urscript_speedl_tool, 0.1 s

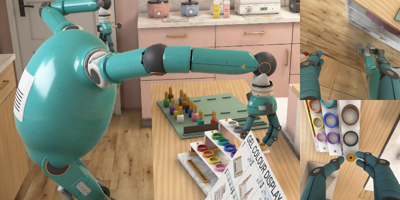R 305 592 1231, 1 100 -1, 95 0 31, 28, tips 0 -23 146, 12 22 147, -12 22 147. L -229 532 2169, 0 100 0, 42 0 -91, 126, tips 0 75 145, 12 -74 147, -12 -74 147. Base. Camera 750, -1 34 94, 100 4 0

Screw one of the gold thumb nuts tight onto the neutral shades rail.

speedl(in_tool([-0.004, 0.003, -0.002, 0.00, -0.01, -2.14]), a=5) # right
rq_move(199) # right
set_thumb([0.000, 0.000, 0.000]) # right
set_index([0.000, 0.000, 0.000]) # right
set_middle([0.000, 0.000, 0.000]) # right
speedl(in_tool([0.000, 0.000, 0.000, 0.00, 0.00, 0.00]), a=5) # left
rq_move(0) # left
set_thumb([0.000, 0.000, 0.000]) # left
set_index([0.000, 0.000, 0.000]) # left
set_middle([0.000, 0.000, 0.000]) # left
set_base([0.000, 0.000, 0.00])
